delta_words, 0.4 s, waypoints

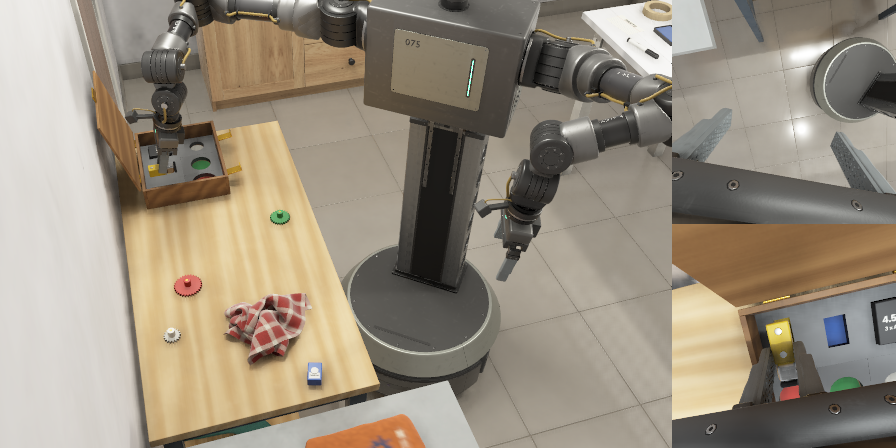R -440 1208 1421, -23 97 -7, -28 0 96, 22. L 352 1111 1025, -15 99 2, 12 0 99, 110. Base. Camera 2111, 0 71 71, 100 -1 0

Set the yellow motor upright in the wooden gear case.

R down 19 ccw 1 close 22 L right 0 tipaway 0 B500500500
